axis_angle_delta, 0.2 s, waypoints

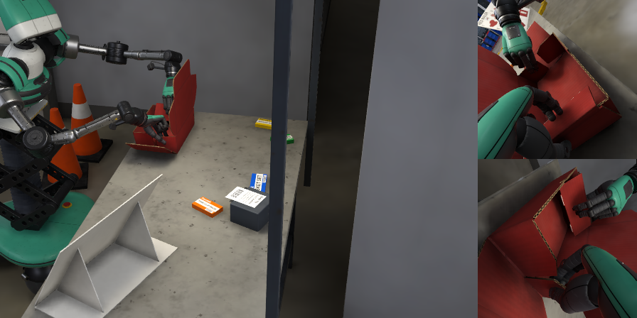R 679 -127 833, 57 -3 -82, 6 100 0, 0, tips 13 40 124, 21 52 124, 6 52 124, -10 43 56, -22 42 51. L 652 105 848, 19 1 -98, 2 100 1, 40, tips 15 -20 124, 23 -76 125, 6 -74 124, -10 -40 63, -21 -39 57. Base. Camera 1364 -2209 2071, -16 84 -52, 98 18 0

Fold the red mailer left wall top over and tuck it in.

right position: 0.4 -0.3 -1.0; rotation: -0.35 0.90 -0.25 1.2; thumb: 0.9 3.3 -1.8; index: -0.1 -1.4 -0.7; middle: -0.1 -1.6 -0.8; ring: 0.0 0.0 0.0; little: 0.1 0.0 0.0
left position: 0.1 0.1 -0.6; rotation: 0.78 0.59 0.20 0.9; gripper: 2.4; thumb: 0.1 -0.3 0.0; index: 0.0 0.1 0.0; middle: 0.1 0.2 0.1; ring: 0.0 0.0 0.0; little: 0.0 0.0 0.0
